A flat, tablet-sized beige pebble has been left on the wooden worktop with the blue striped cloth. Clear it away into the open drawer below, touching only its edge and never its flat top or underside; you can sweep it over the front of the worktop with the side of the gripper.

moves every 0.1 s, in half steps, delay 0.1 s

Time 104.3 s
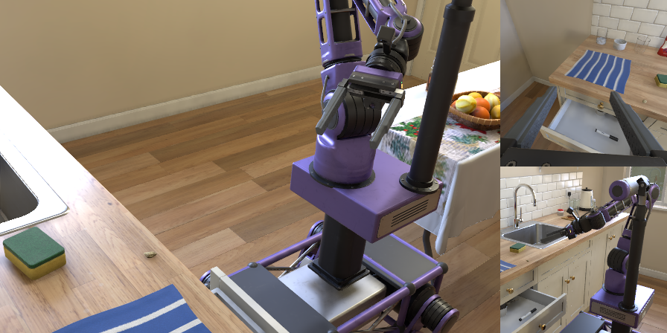C530 R542594449453542422415504553080e547542579

hold
Re487502495
Re466504488
Re450506482
Re447506480
Re446508478
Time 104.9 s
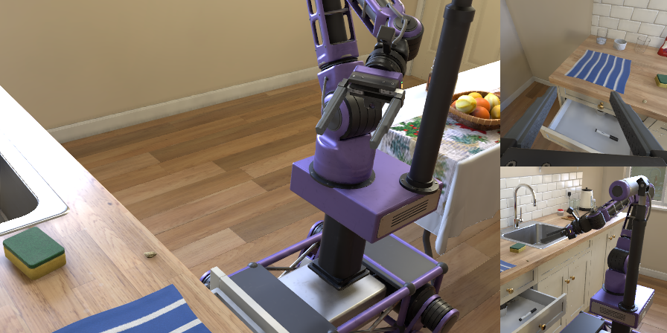C530 R542594449453542422415504553080e540543577

R500500500e445510475
Re446512473
Re446512470
Re445514468
R500500500e446518466
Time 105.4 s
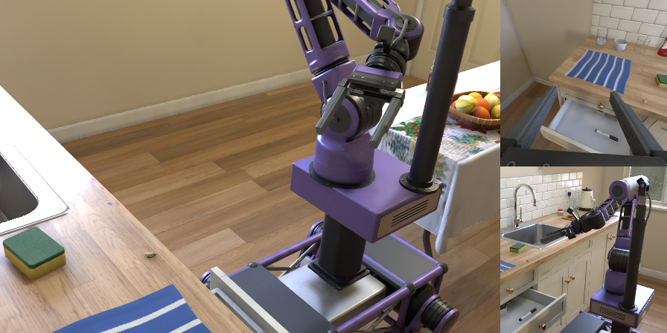C530 R542594449454542422415504553080e526546571

Re448520462
Re447522460
Re448522458
R493502501501504498500
R482508499506510494500
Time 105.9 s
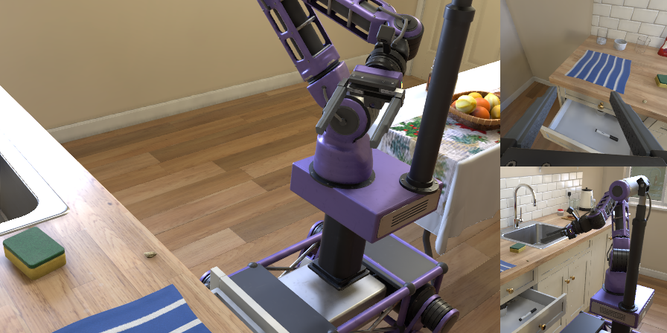C530 R542594449454543422415504553080e511552560

R471512498510516490500
R461518497513522484500
R454522498515526481500e513488489
R451522498515528481500e512488486
R452520497513528480500e512488486
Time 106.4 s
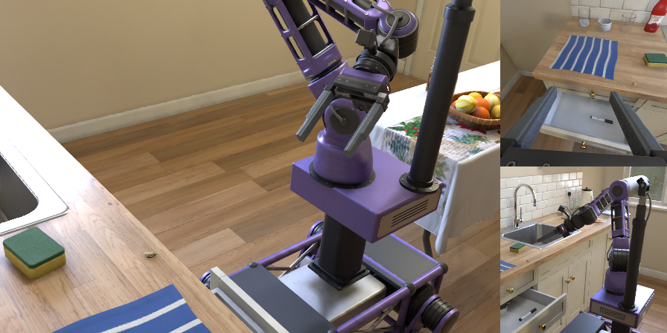C530 R533599449447557437427508568080e513550558

R454520498513528480500e513488484
R450522496510528482500
R445522497505532487500
R440522497500536491500
R437524495497536494500e531478476
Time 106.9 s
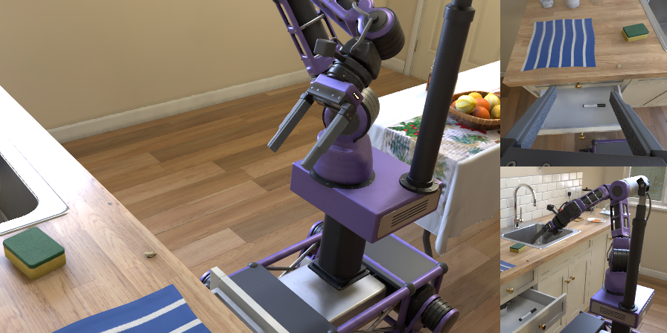C530 R519605448442570458451512586080e518546554

R436524492496536495500e531478469
R438524493495536497500e535478465
R439524494496536498500e543478459
R439524494497536496500e543480455
R439526494496536495500e538484448
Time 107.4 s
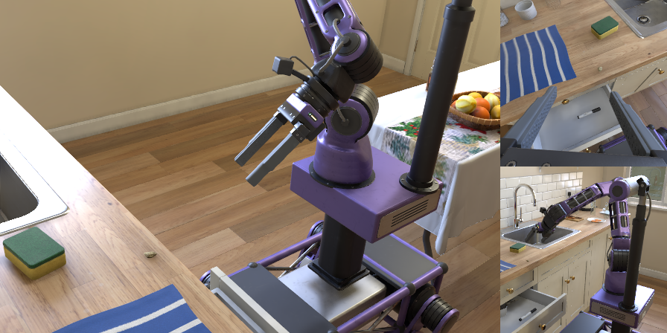C530 R502611447434571477483516597080e527540545

R439526494495536497500e513494446
R438526496496536498500e480510444
R438530496496536498500e457524445
R438532496496538498460
R441534495496538498460
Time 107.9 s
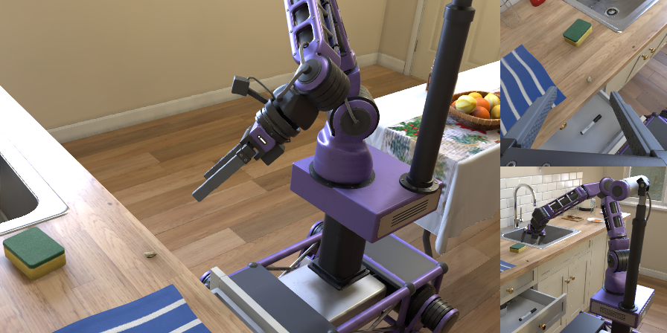C530 R485619446431573498518520596079e527540531

R443538496498536499460
R445540497500536500460
R447540496499536502460e446552448
R449546497499536502471e438564450
R453550499500536500500
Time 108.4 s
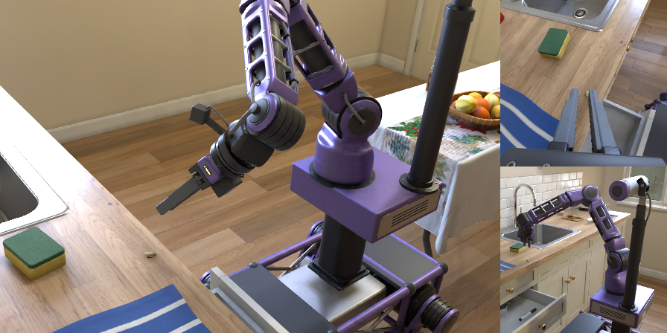C530 R470629445435573520549521585007e512552516

R458554498500538500500
R465550497500534500500e453572456
R473548499503530499500e444584469
R480540503503524499500e452578479
R491532500500516500500e466560486
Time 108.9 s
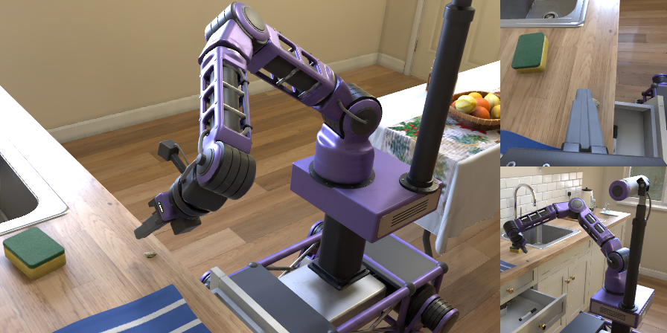C530 R461643445445573540573519565000e498571505

R495518502500510500500e479538493
R497508501
hold
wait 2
R500502500
R498508499
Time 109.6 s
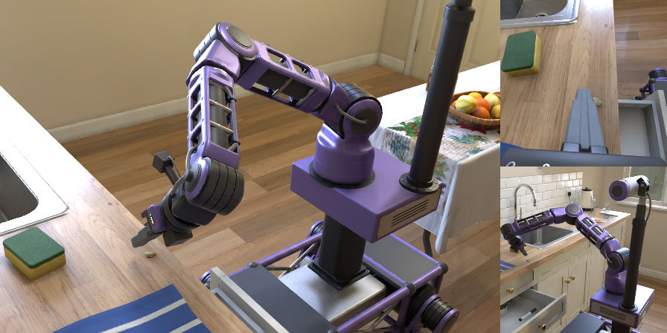C530 R460646445448573544577519561000e493580503

R495510497e495512497
R496510495e493516496
R497510496499500502500e493514496
R498512499
R498512499
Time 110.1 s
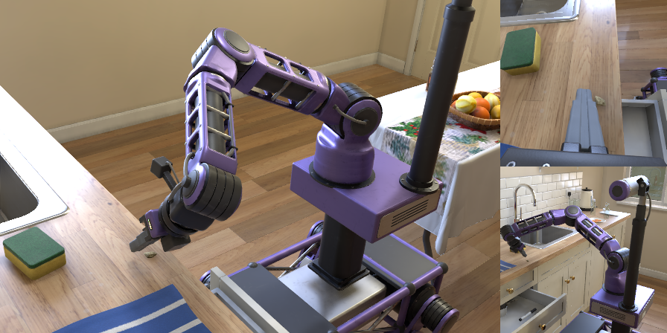C530 R459648444447573544577519561000e492583502

R500510500
R500510500
R500512500
R500512500
R500512500
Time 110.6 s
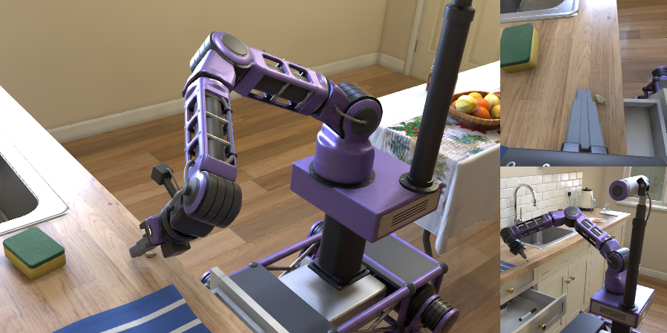C530 R459651444447573544577520561000e492584502

R500512500
R500512500
R500500500
hold
hold
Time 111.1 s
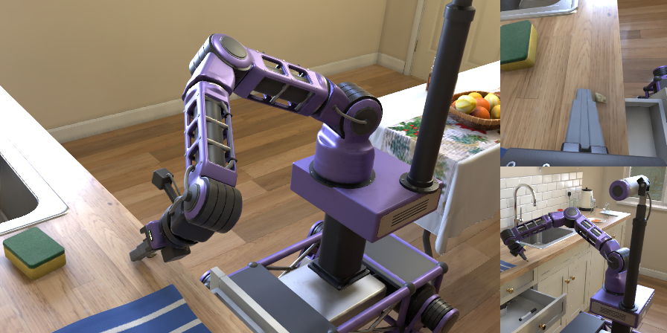C530 R459653444447573544577520561000e491585501

hold
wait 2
R506500506
R512500511501502498500
R519498515
R524500518
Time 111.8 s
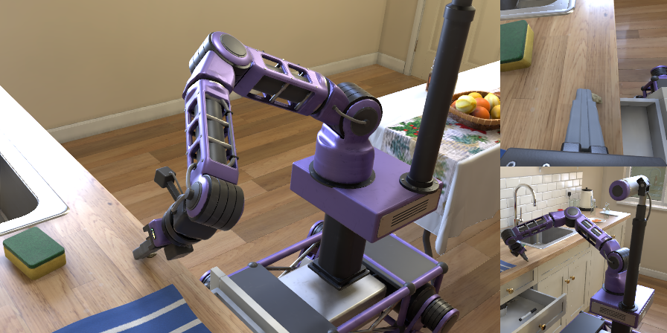C530 R461653446448573544578519560000e491584502

R531500523
R533500527
R535498528
R535498528e512468516
R533494527e516464513
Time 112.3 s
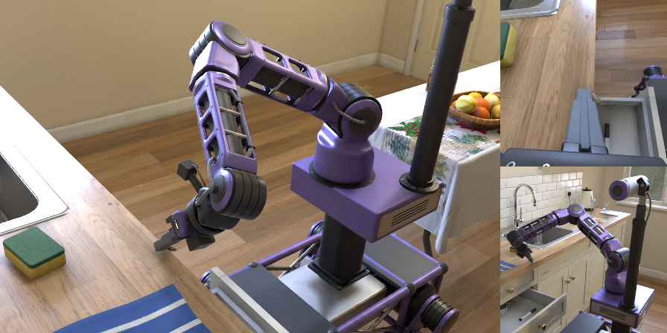C530 R469653452448573544578519560000e491581507

R534484525500500500540
R527472522501500498540
R521460516501500498540
R514452512500500500540
R510448507500500500540e525460513
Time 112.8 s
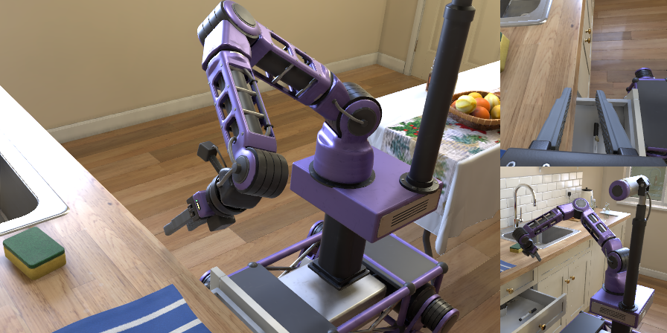C530 R476646458448573544577519561043e494572511

R506454506500502500529e532456508
R505460503e527466505
R502472501
R500484500
R499492502
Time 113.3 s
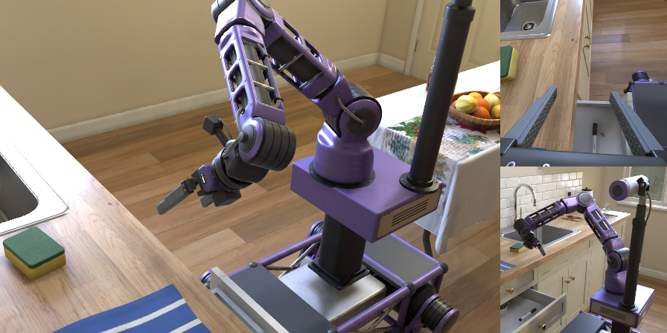C530 R478636459448573544578519560080e500563514

hold
R500500500
hold
hold
hold
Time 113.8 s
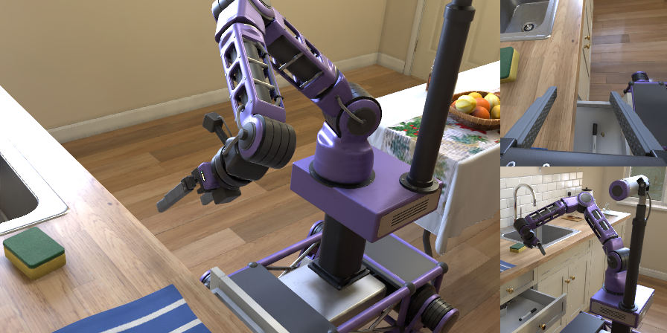C530 R478635459448573544578519560080e501563514

hold
hold
hold
hold
hold
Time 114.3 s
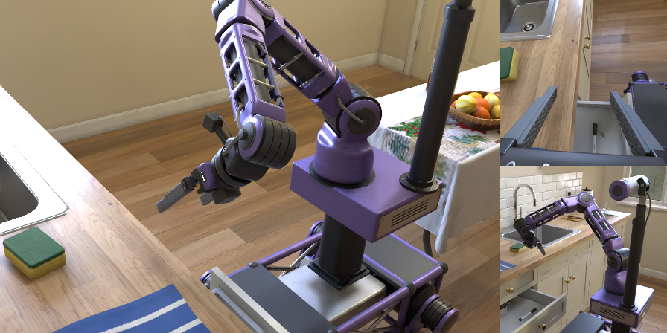C530 R478635459448573544578519560080e501563514

done
